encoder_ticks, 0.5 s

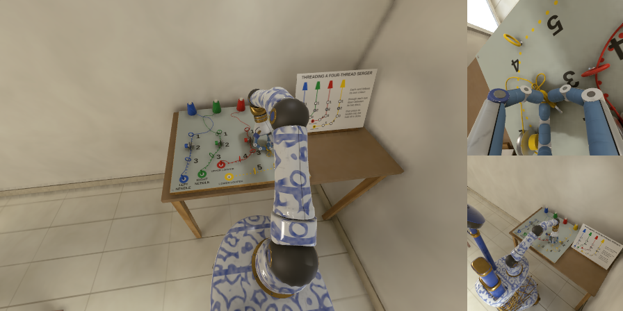R joints 9 52 12 69 -23 86 -23, 540 -86 795, -41 -24 -88, 76 44 -47, 10, tips 0 -12 131, 12 6 133, -12 6 132. Torso joints 408. Base. Head -6 51. Camera 15 142 1426, 62 -7 -78, -11 -99 0
2153,2640,2183,2833,1788,3025,1789,10,0,-12,131,12,6,133,-12,6,132,408,0,0,2048,1974,2633

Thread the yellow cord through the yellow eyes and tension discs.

2166,2635,2175,2824,1816,3048,1824,7,0,-12,131,10,6,131,-10,6,131,408,0,0,2048,1975,2633
